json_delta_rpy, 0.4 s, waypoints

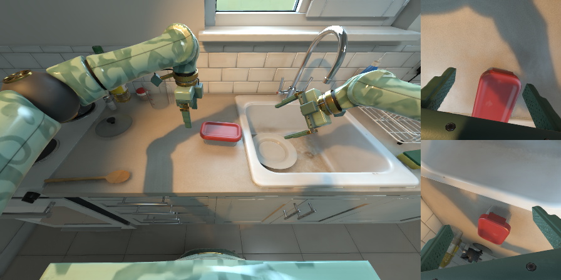R 520 -269 1052, 33 54 -77, -85 -19 -49, 110. L 531 64 1073, 0 -1 -100, 99 -13 1, 93. Camera 137 -1 1390, 65 0 -76, -1 -100 0

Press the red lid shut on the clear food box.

{"right": {"position": {"x": 14.8, "y": 85.3, "z": -4.7}, "rotation": {"roll": 10.5, "pitch": 11.6, "yaw": -4.2}}, "left": {"position": {"x": -18.1, "y": 87.1, "z": 20.7}, "rotation": {"roll": 0.2, "pitch": 0.1, "yaw": 0.0}, "grip": 1.00}}
